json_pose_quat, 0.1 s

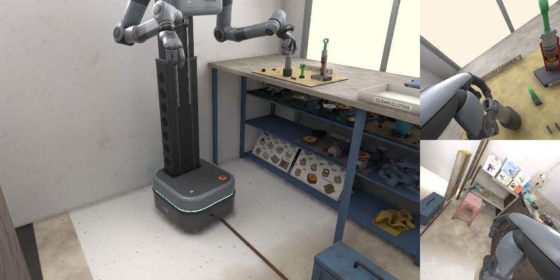R 378 -327 1016, -1 1 -100, 93 -37 -1, 22, tips 17 19 107, 26 73 109, 6 44 75, -13 40 66. L 315 454 970, 0 2 -100, 10 -99 -2, 10, tips 17 -28 107, 25 -64 109, 6 -45 65, -13 -42 58. Base. Camera 1403 -1011 1242, -71 58 -40, 64 77 -2
{"right": {"position": [0.378, -0.327, 1.016], "rotation": [0.004, -0.827, -0.562, 0.001], "gripper": 0.022, "thumb": [0.017, 0.019, 0.107], "index": [0.026, 0.073, 0.109], "middle": [0.006, 0.044, 0.075], "ring": [-0.013, 0.040, 0.066]}, "left": {"position": [0.315, 0.454, 0.970], "rotation": [0.008, -0.999, -0.052, 0.000], "gripper": 0.010, "thumb": [0.017, -0.028, 0.107], "index": [0.025, -0.064, 0.109], "middle": [0.006, -0.045, 0.065], "ring": [-0.013, -0.042, 0.058]}, "base": [0.000, 0.000, 0.000]}

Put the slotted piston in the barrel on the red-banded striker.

{"right": {"gripper": 0.023, "thumb": [0.017, 0.018, 0.107]}, "left": {"position": [0.315, 0.454, 0.969], "rotation": [0.007, -0.999, -0.051, -0.001], "gripper": 0.013, "thumb": [0.017, -0.025, 0.107], "index": [0.025, -0.066, 0.109], "ring": [-0.013, -0.041, 0.059]}}
